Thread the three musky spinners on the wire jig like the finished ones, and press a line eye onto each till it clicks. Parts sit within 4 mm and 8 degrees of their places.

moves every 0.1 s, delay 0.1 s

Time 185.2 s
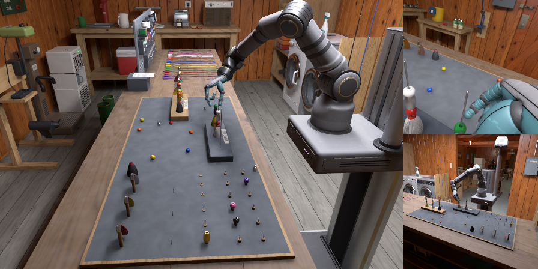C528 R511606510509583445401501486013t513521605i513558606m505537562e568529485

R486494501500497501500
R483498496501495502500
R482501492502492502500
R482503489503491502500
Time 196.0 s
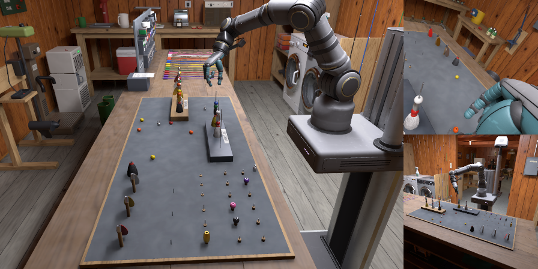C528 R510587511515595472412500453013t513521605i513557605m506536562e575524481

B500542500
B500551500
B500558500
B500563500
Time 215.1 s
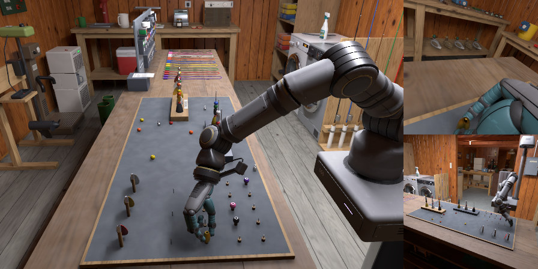C528 R500630369528590466422500438005t513526604i513551605m505537562e568542390

R501484505m500500498
R502480509i500498500m500500498
R503477518500501500500e508487505
R504474528500503500500e509484507
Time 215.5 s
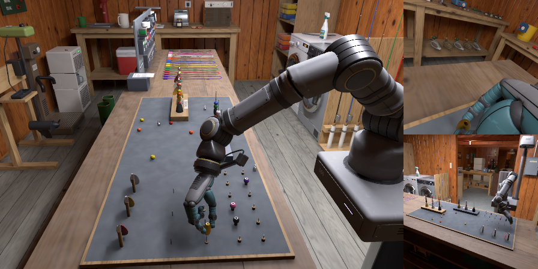C528 R500625370527590466422500438005t513526604i513550605m505537559e569540391

R505471538500506500500e512481512
R506469546500510500500e514478516
R507468552500513500500e516477518
R508468555500515500500e518477518
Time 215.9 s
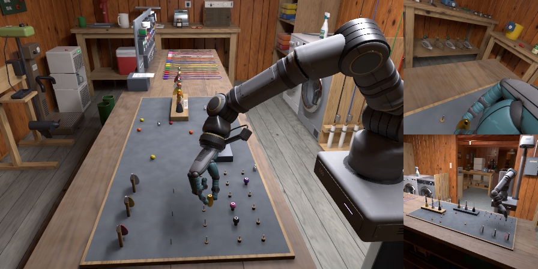C528 R502613385524590463416500445005t513526604i513551606m505537558e573533395

R508469556500516500500e518479518
R509471557500517499500e518481518
R509473557500519499500e518483518
R509475558500520499500e518486517
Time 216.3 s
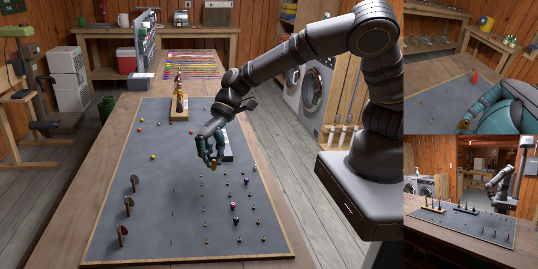C528 R505604402517590460408500461005t513526604i513551606m505537558e580525402

R508476558500520500500t501503500i500497499e517488516
R508477559500520500500e514490515
R509478559500520500500e511492513
R509480560500519500500
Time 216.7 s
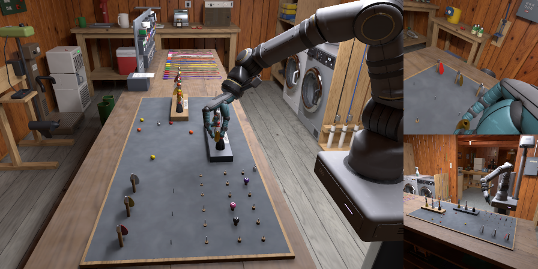C528 R508594426505590456401500489005t513526605i513550605m505537558e586520408

R509482560500518500500
R508484560500517500500
R508488557500515499500
R507491552500512499500
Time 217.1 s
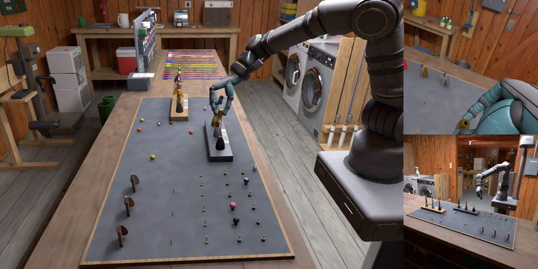C528 R511587448495589456401500512005t513526605i513550605m505537558e588519412

R506496544
R505500535501503500500e482510510
R503504523
R501506512
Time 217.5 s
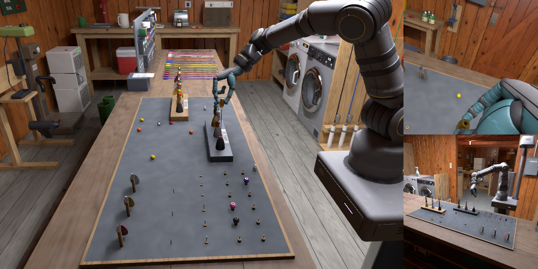C528 R513586463492590457402501520005t513526605i513550605m505537558e583521417

R500505504
hold
hold
hold
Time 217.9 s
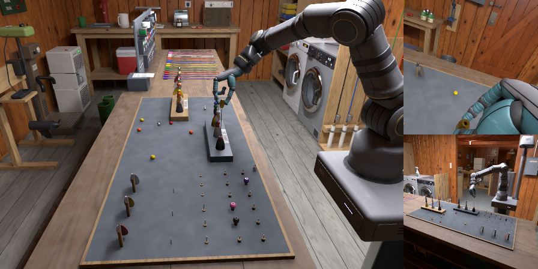C528 R514588465491590457402500520005t513526605i513550605m505537558e580523418

hold
hold
hold
R499500499
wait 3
R499499500501500497500
R499499500501500494500
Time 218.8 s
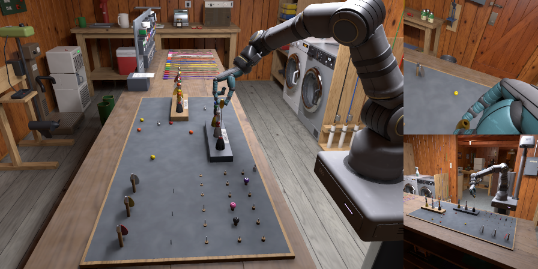C528 R514588465491590457402500520005t513526605i513550605m505537558e580523418

R498500499502500492500
R498501500502500492500
R498503500502500494500
R499504500
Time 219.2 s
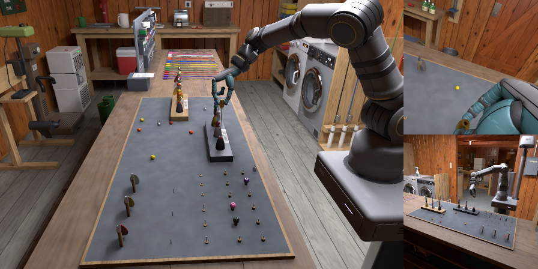C528 R513588465499591459402508520005t513526605i513550605m505537558e579524417

R500508500
R500511500
R500518500
R500524500
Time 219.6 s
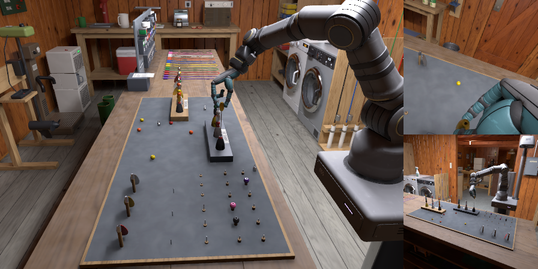C528 R513590465502591460403511520005t513526605i513550605m505537558e577525417

R500532500
R500537500
R500537500e485513503
R500533500i500498499e485513503
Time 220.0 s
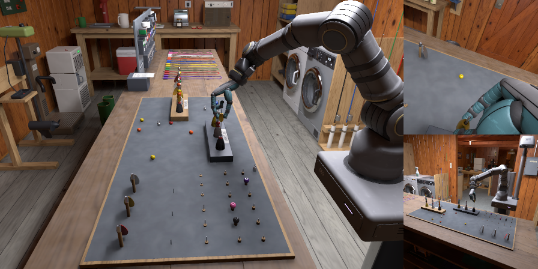C528 R513601465502591459403511520005t513526605i513550605m505537558e574527418

R500526500t500501500i500499500
R500518500t500499500i500501500
R500511500t500498500i500501500
Rt500498500i500502500
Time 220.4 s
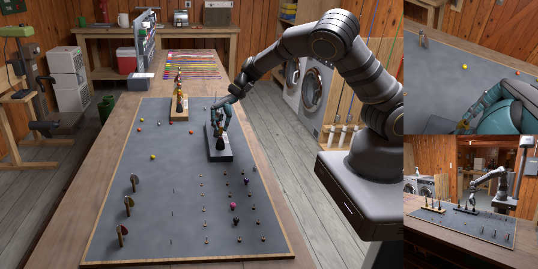C528 R513611465502591459403511520005t513526605i513551605m505537558e570531419

R500502501t500497500i500503500
Rt500495500i499506500m500500501
Rt500497500m500500502
Ri500504500m500499503
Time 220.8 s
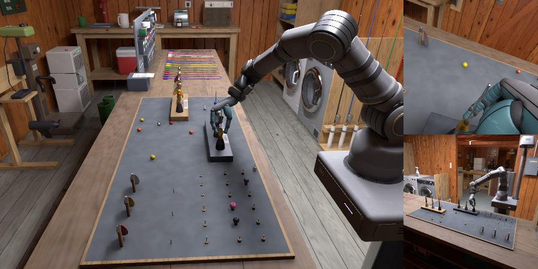C528 R513613465501591460403511520009t513523605i513553605m505537558e569532419

hold
R499499500m500500502
R499494502
R499488505m500500501
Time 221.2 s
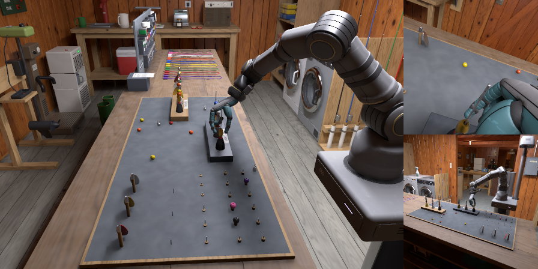C528 R513613465502591460403511520013t513521605i513558605m505537562e569532419

R496484509500501500500
R492484510500502500500
R490488509500504500500
R491492507500505500500
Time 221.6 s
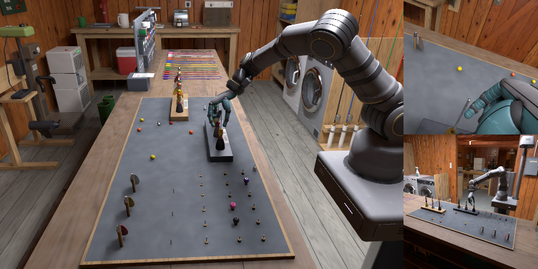C528 R511607468501592460403511522014t513521605i513558605m505536562e570531420

R492495505500507500500
R493497504500508500500
R492498504501509500500
R491498505501511500500
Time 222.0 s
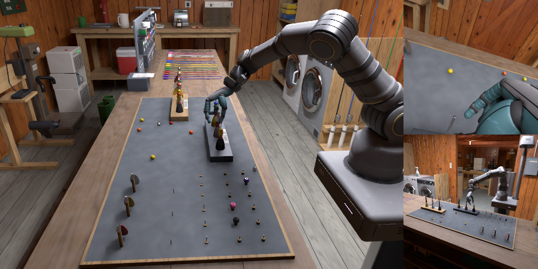C528 R509606469498592460405511530014t513521605i513558605m505536562e570531420

R490498506502514500500
R489498507502516500500e498503488
R488499507502519500500
R488499508502521499500
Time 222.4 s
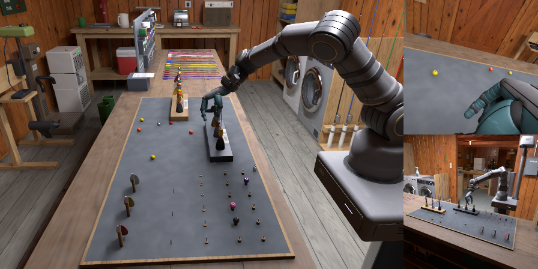C528 R505605472491592463412510547014t513521605i513558605m505536562e569531417

R488500509502522500500
R489500509502522500500
R489501509502522500500
R490501508502523499500
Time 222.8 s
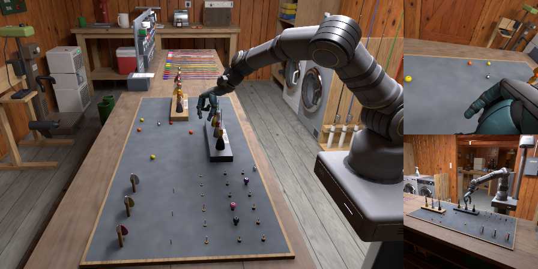C528 R500605475482593468428510569014t513521605i513558605m505536562e568533412

R490503508502523499500
R491503508502522500500e488519481
R492504509502522500500
R493505510502522500500
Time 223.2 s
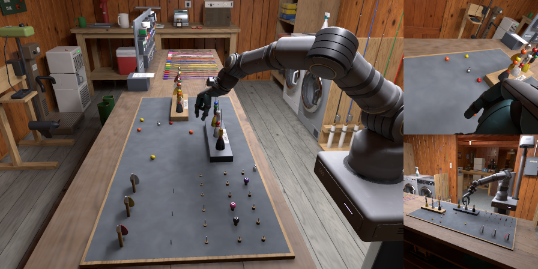C528 R497606478476594475448509585014t513521605i513558605m505536562e565538406

R493505510502523499500
R494506510502523499500
R494507510502523499500
R495507511502522500500
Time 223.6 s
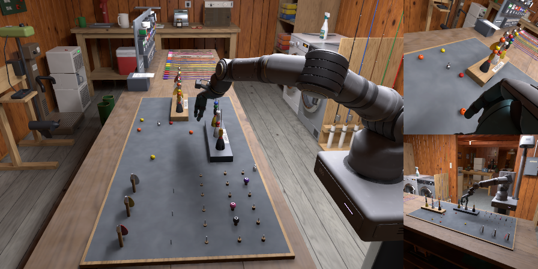C528 R494608482471595487477507597014t513521605i513558605m505536562e560548400

R495508512502522500500
R496509512502523500500
R496511512502523500500
R497511513502523500500
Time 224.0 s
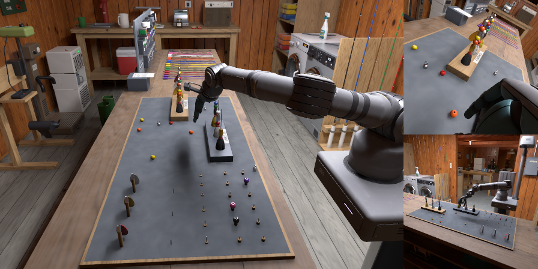C528 R492611487469595498506504600014t513521605i513558605m505536562e556559399

R497512514502522500500
R497513515502522500500
R497515515501522500500
R497516515501520500500
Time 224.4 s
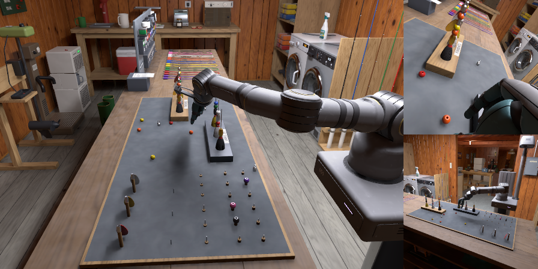C528 R491616492470595509533502594014t513521605i513558605m505536562e552569403

R498516515501517499500
R499516515501512500500
R499514513501507500500
R499513510
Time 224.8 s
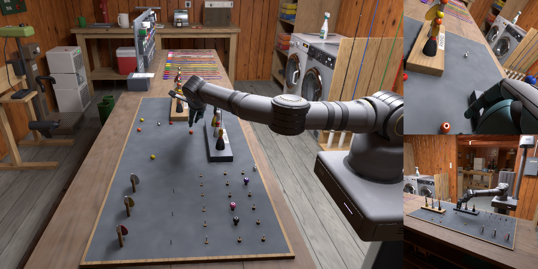C528 R491622498473595516551500586014t513521605i513558605m505536562e550576413

R500508506
hold
R500500501
hold
hold
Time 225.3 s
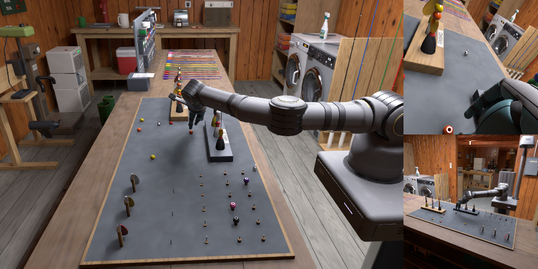C528 R491625500474595516552500585014t513521605i513558605m505536562e550578416

R498506501
R496512502
R495516503
R496515504
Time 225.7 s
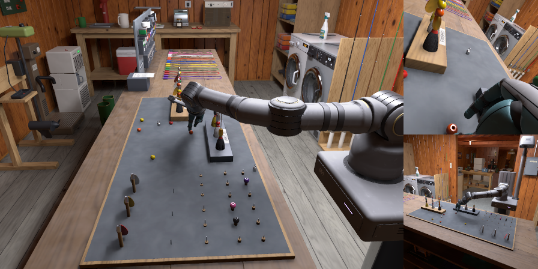C528 R490627500474595516552500585014t513521605i513558605m505536562e550579418

R497512503
R497509502t500504500i500497500
R498506501t500506500i500495500
R499504501i500495500
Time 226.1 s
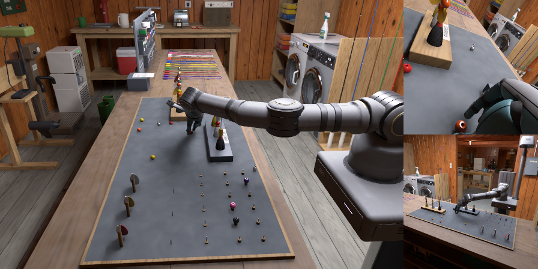C528 R488632501474595516552500585012t513522605i513557605m505536562e550581421

Rt500505500i500495500
Rt500505500i500494500
Rt500505500i500494500
Rt500503499i500497499
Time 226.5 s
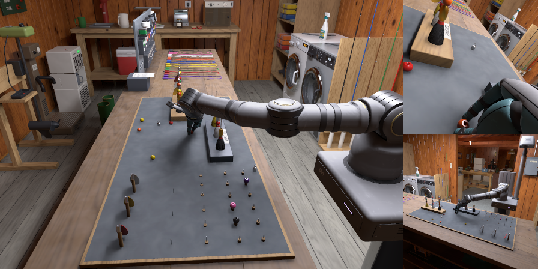C528 R488633502474595516552500585004t513527605i513552606m505536562e550582421

Rm500500498
R500499500
R500495499e500501498
R500488497m500500498e500497495
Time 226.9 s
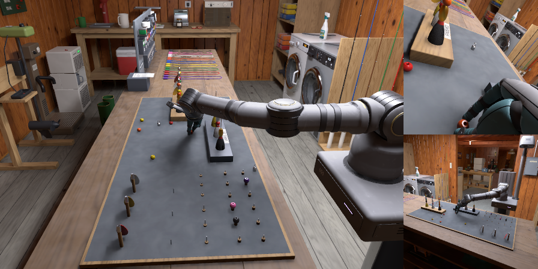C528 R488632501474595516552500585004t513527605i513551606m505537561e550582421

R501482493500498500500e499495488
R502476489500494500500e499487478
R504474487500489500500e501485469
R505474485500484500500
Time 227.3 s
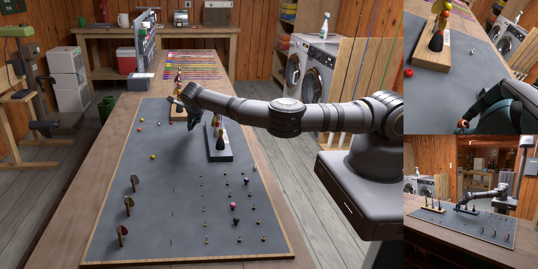C528 R488627499473595515550500587004t513527605i513551605m505537559e550580417

R506475485500481500500
R506477485500479500500
R506478486500478499500
R507480487500478499500
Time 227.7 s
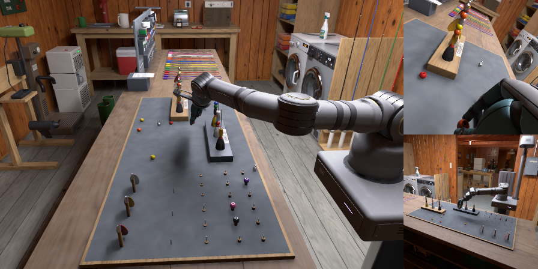C528 R490617493470595508526500597004t513527605i513551605m505537559e551572405

R507481488500478500500
R507482488500477500500
R507483488500477500500
R507484488500477499500e515464498
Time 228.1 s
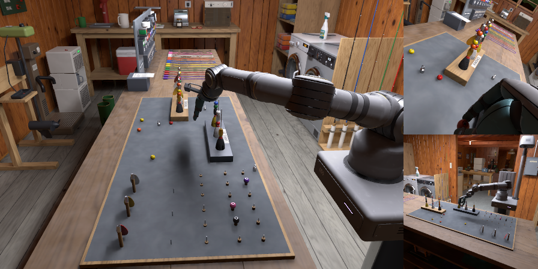C528 R493610488469595499498500600004t513527605i513551605m505537559e555560399

R508485489500478500500e516465502
R508486490500478500500
R509487490500477500500
R509487490500477500500
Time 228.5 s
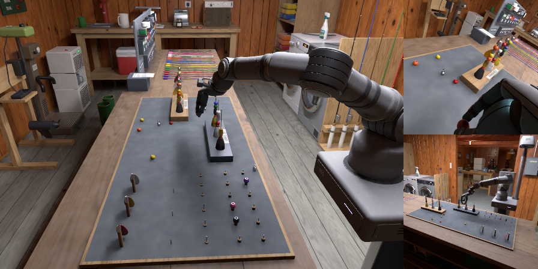C528 R496605483470595491470500595004t513527605i513551605m505537559e561546399

R509487490500477500500
R509487490500477499500
R509488490500477499500e517478515
R510488491500477500500e516481514
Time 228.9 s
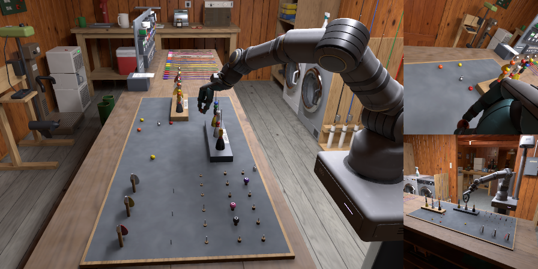C528 R499600479474595483444500583004t513527605i513551605m505537559e569534404

R510489490500478500500
R510488490500478500500
R511489489500478500500
R511489489500477500500
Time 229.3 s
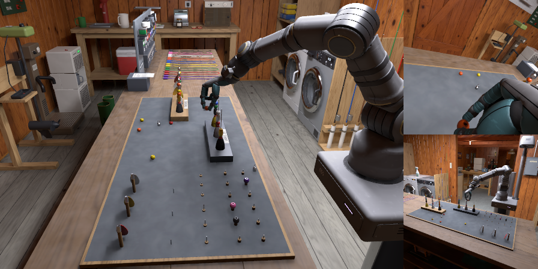C528 R503596475480595476423500564004t513527605i513551605m505537559e574527409

R512489489500477500500
R512488489500478500500
R511489488499479500500
R511490488499481499500
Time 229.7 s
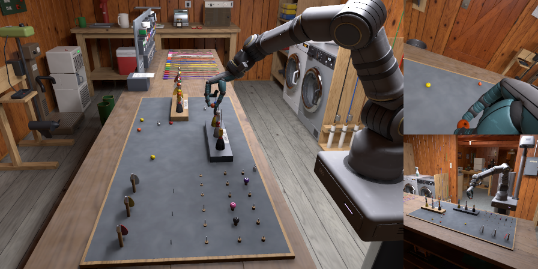C528 R507592471486595473410499543004t513527605i513551605m505537559e579523414

R512491488499485499500
R513491487500488500500
R511496489500493500500e509495497
R507501493
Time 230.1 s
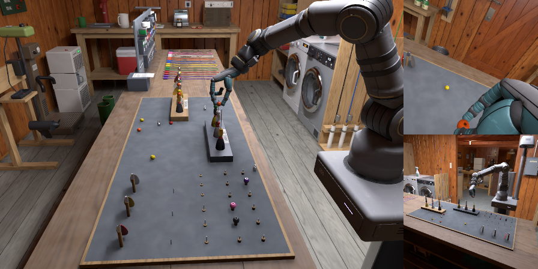C528 R512588466493595470402499522004t513527605i513551605m505537559e583521416

R502504497
hold
hold
hold
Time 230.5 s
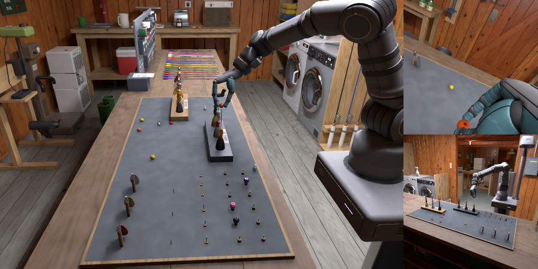C528 R513589465493595470402500521004t513527605i513551605m505537559e584520415

R500501500
R501502500
R501503500
R500505500
R499508501
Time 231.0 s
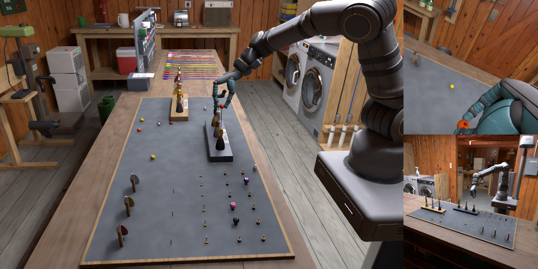C528 R514590465493595470402500521004t513527605i513551605m505537559e584520415

R499512501
R500519500
R500525500
R500530500
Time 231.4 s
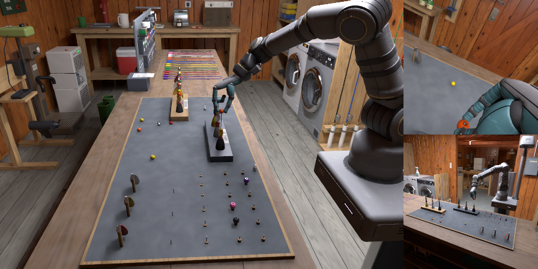C528 R514595465493595470402500521004t513527605i513551605m505537559e582521416

R500530501t500502499
R500526500t500501500i500499500
R500519500t500499500i500501500
R500511500t500499500i500502500
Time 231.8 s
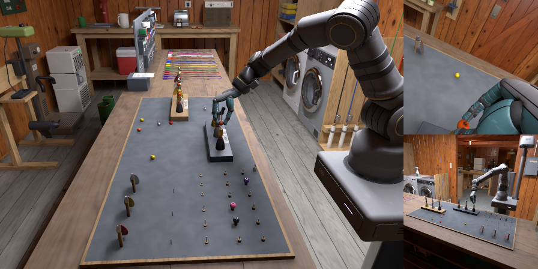C528 R514605465493595470402500521004t513527605i513551605m505537559e578524417

R500506500t500498500i500502500
Rt500497500i500503500
Rt500495500i500505500m500500501
Rm500500502
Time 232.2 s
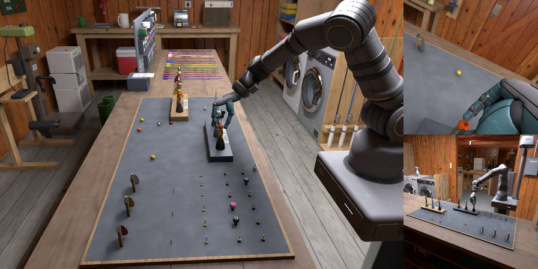C528 R514608464493595470402500521008t513524605i513554606m505537559e577525417

hold
Rm500500502
R500498501
R500493503
R500488505
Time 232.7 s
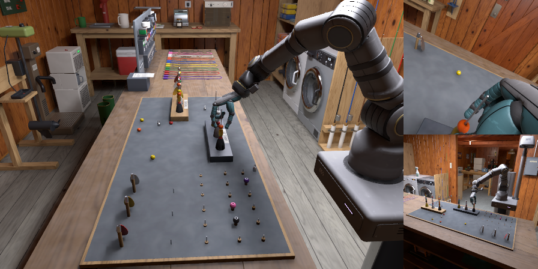C528 R514608465493595470402500521013t512521605i513558606m505537562e577525417

R497486507
R493487508
R488491509e491507501
R483496508500501500500
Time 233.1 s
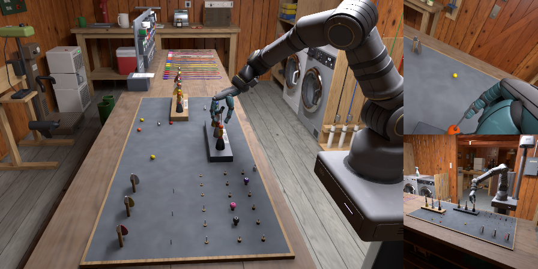C528 R513603467493595470402500521013t512521605i513558606m505537562e577525418

R476500507500503500500
R470504505500505500500
R461508502500508500500
R453511497500510500500
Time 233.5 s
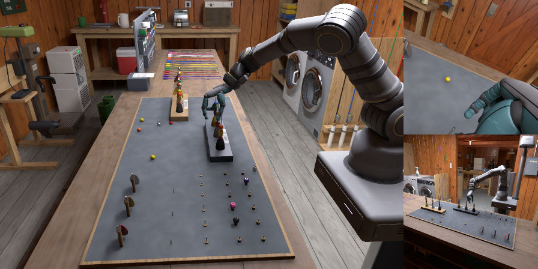C528 R507603469493595470403500523013t512521605i513558606m505537562e572529419

R448515492500512500500
R446519489500513501500e476529490
R445523486500513501500
R446525485501513501500
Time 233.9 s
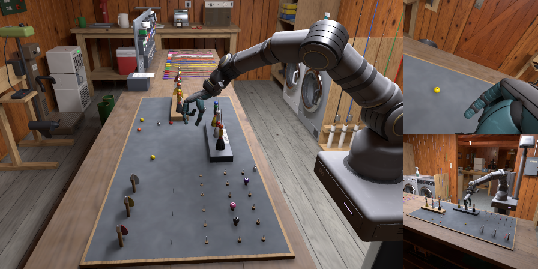C528 R490607468490595470406501535013t512521605i513558606m505537562e564538417

R450526484501511501500
R455526485501509501500
R462524488500507501500
R470521490
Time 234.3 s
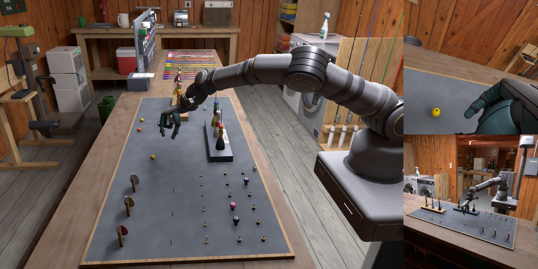C528 R469617462485595473413500549013t512521605i513558606m505537562e556551415

R479516493
R487511495
R493506497
hold
